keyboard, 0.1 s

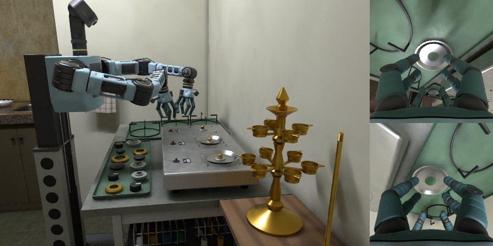R -96 324 1421, 14 98 13, -67 -1 75, 46, tips 19 -31 131, 19 31 131, -19 30 131, -19 -30 131. L -10 323 1504, -16 98 -14, 67 0 -74, 45, tips 18 31 131, 19 -30 131, -19 -30 131, -19 30 131. Base. Camera 1302, 0 25 97, 100 2 0

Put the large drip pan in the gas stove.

R> f14 w1 e1 L> f14 e1
